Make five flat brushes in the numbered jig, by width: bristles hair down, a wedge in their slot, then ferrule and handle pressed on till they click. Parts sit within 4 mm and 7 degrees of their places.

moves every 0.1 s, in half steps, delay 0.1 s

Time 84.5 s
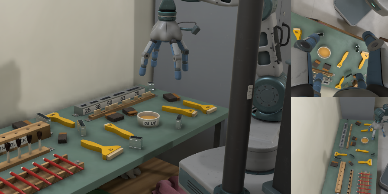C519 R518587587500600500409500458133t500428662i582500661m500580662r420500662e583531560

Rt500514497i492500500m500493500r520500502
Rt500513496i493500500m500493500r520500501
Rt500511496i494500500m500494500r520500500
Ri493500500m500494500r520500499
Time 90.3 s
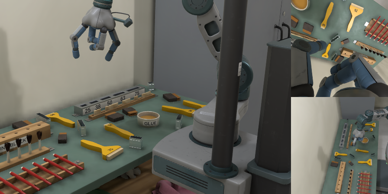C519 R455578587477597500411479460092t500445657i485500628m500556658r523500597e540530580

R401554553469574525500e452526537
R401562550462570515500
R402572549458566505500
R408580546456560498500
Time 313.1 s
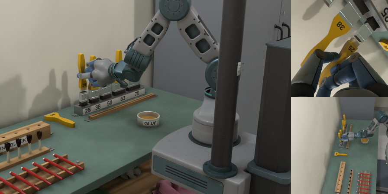C519 R443610643424525560438499422011t500487657i485500628m500517661r523500597e524535586

R503504503497492503500
R503502503497492503500
R503502503499492501500
R503502500499492501500
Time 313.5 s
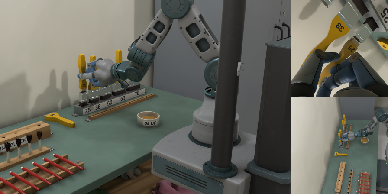C519 R443611644420525555442497418011t500487657i485500628m500517661r523500597e526534589

R501506499499494501500
R501510501
R500512500
R500512500
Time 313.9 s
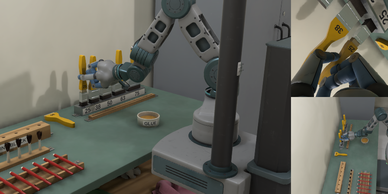C519 R443612644418525552445497416011t500487657i485500628m500517661r523500597e527534591

R500510500
R500510500
R500512500
R500512500
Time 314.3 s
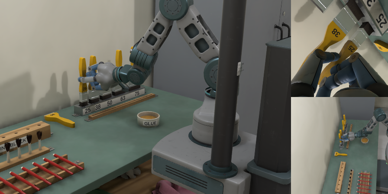C519 R443614644418524552445497416011t500487657i485500628m500517661r523500597e525536592

R500514500
R500518500
R500520500
R500520500
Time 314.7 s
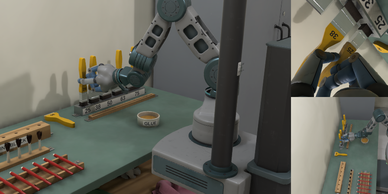C519 R443616644418524552445497416011t500487656i485500628m500517661r523500597e524537592

R500518500
R503520500
R503524500
R501526501t500498503
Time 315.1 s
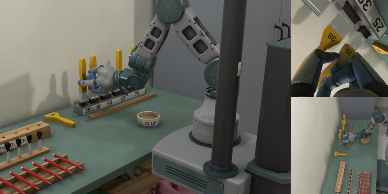C519 R443617644418523552445496416011t500488656i485500628m500518661r523500597e522539593

R500526500t500497504
R500524500t500497504
Rt500503499
R501510501t500511494
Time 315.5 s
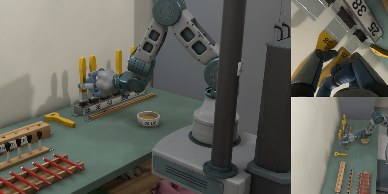C519 R443621644418524552446496416019t500479662i485500628m500517661r523500597e520541593

Rt500514491
hold
Rt500507497
Rt500511496
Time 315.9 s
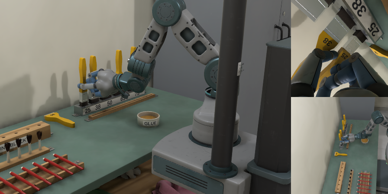C519 R443621644418524552446496416018t500482659i485500628m500519661r523500597e520541593

Rt500515494
R501512501t500519491
R501518501t500522489
R501522501t500523487
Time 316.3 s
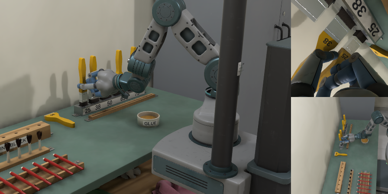C519 R443621644418523552446497416017t500484659i485500628m500521662r523500597e520541593

R501524499
R499502501500500500500
R499498499499500499500
R499500499
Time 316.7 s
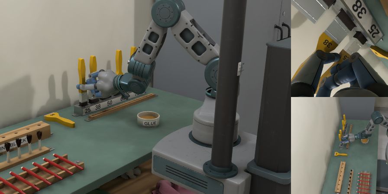C519 R443621644418523552446497416017t500489656i485500628m500525663r523500597e519542593

hold
hold
hold
hold
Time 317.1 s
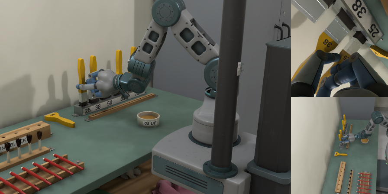C519 R443621644418523552446496416017t500490656i485500628m500526663r523500597e520541593

hold
R500502500499500499500t500496500m500483493
R501502499t500489498m500508499
R501502499499502499500t500489498
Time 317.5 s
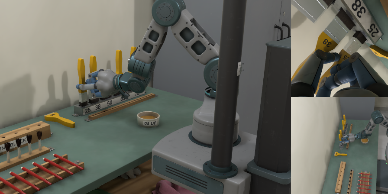C519 R443621644418524552446496416019t500486657i485500628m500524663r523500597e520541594

Rt500490497m500508499
R499498501t500493501m500508499
Rt500499502m500503498
Rt500503504m500499498
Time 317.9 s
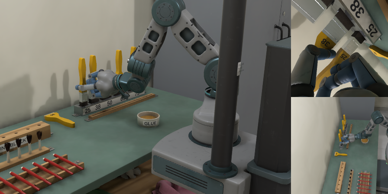C519 R443621644418524552445496416040t500475655i485500628m500533661r523500597e520541593

Rt500505503m500495497
Rt500502501m500495497
Rt500500499
Rt500498499
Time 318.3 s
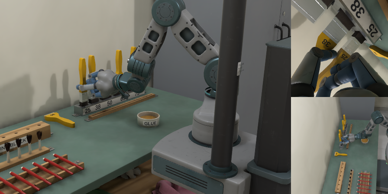C519 R443621644418524552445496417032t500479658i485500628m500529658r523500597e520541593

hold
hold
hold
hold
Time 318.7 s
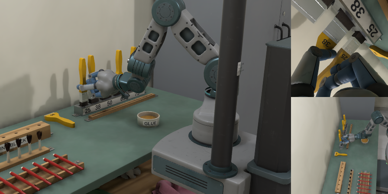C519 R443621644418524552445496417033t500477657i485500628m500528657r523500597e520541593

R517492486
R531486472499500501500
R527486470486504506500t500499500
R510492476467510510500
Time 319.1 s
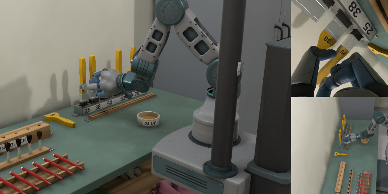C519 R447620640418525552445494417033t500477657i485500628m500528657r523500597e522540590

R494498480449516514500
R485498479436522518500
R479500479428528521500
R476502479424532519500
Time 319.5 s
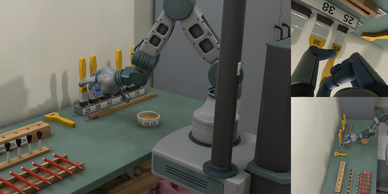C519 R446619636422536551438457435034t500476657i485500628m500528657r523500597e527535587

R476502479425536518500
R476502481428540518500
R475504483429544519500
R475506486431548518500
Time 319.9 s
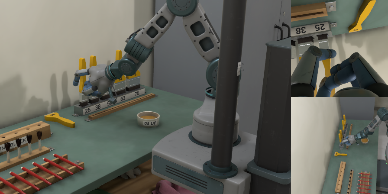C519 R441620631429552547436425487034t500476657i485500628m500528657r523500597e530531585

R475506483432550517500
R473506484433552515500
R473508484436556512500e482508504
R475510486439558512500
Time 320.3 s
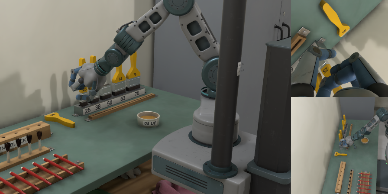C519 R436622628439567542452426548034t500476657i485500628m500528657r523500597e527531585

R473512484442560512500
R472512486443564511500
R472516486446566508500
R472516486449568508500
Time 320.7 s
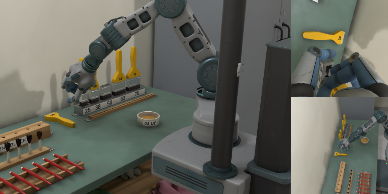C519 R430625624451579536490454588034t500476657i485500628m500528657r523500597e521533586

R472520486453572507500
R472524486456572504500
R473530487462568504500
R479534490467562504500
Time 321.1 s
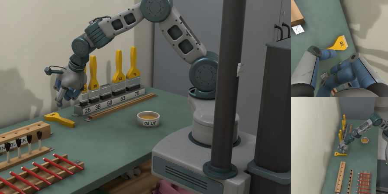C519 R424630621464589529540487591034t500476657i485500628m500528657r523500597e510537587

R484536493477544503500e463532508
R490536496486526500500
R497522497494512500500
R499508499
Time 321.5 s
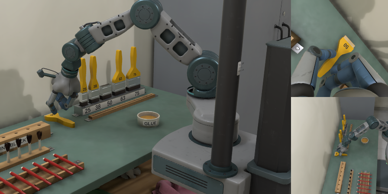C519 R422638620472593524565500576034t500476657i485500628m500528657r523500597e502542588

hold
hold
hold
hold
R499508501
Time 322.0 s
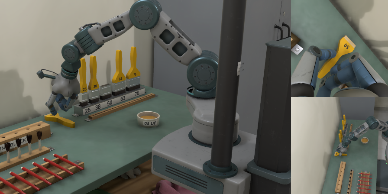C519 R422638619471593525565500576034t500476657i485500628m500528657r523500597e501543588

R496516504
R496526504
R497530503
R501528501
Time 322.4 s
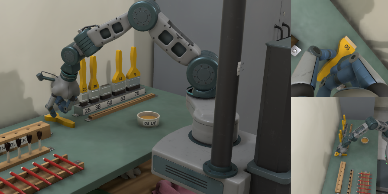C519 R421641620471593525565500576034t500476657i485500628m500528657r523500597e500545589

R500520500
hold
R500502500
hold
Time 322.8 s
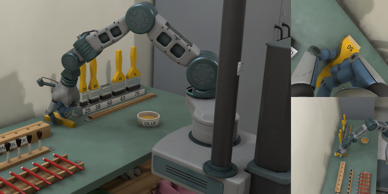C519 R421646620471593525565500576034t500476657i485500628m500528657r523500597e498546589

hold
Rt500511500m500493501
hold
Rm500492501
Rm500492501
